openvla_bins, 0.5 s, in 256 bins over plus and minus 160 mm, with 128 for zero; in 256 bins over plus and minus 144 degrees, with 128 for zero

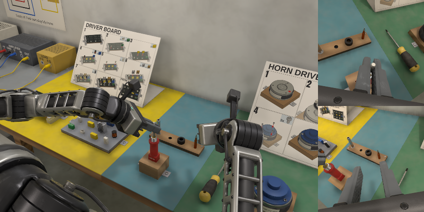R 136 63 775, -14 1 99, 99 -8 14, 30. L -11 65 856, 71 36 60, 39 51 -77, 4. Base. Camera 691, 1 -84 -55

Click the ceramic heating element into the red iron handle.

128 128 128 128 128 128 69 129 130 129 128 128 128 0 128 128 128
